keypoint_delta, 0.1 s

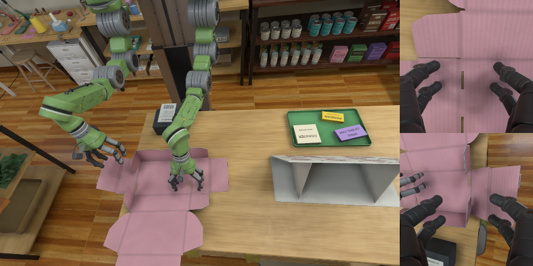R -423 648 343, 23 95 -21, -97 24 -1, 70, tips 18 -43 146, 18 43 146, -18 43 146, -18 -43 147. L -164 805 286, -1 94 -35, -100 0 3, 79, tips 18 48 147, 18 -48 147, -18 -48 146, -18 48 147. Base. Camera 829, -12 83 55, 99 14 0

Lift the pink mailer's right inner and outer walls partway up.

R555532482481514504469497506t500500500i500500500m500499500r500499500 L501524502495502503504501501t500500500i500499499m500503502r500503502 B500500500
